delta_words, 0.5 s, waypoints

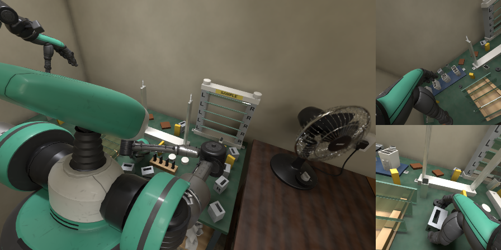R -186 688 620, -28 94 22, 61 0 79, 63, tips 15 8 124, 24 86 125, 7 86 125, -10 40 67, -21 39 60. L -478 310 703, 0 100 0, -39 0 -92, 96, tips 15 12 123, 21 -106 124, 4 -106 125, -13 -107 122, -28 -104 102. Base. Camera 721, 6 62 78, 99 -10 0

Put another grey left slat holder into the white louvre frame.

R right 0 close 29t500511500i500490500m500490500r500500500l500500500 L right 0
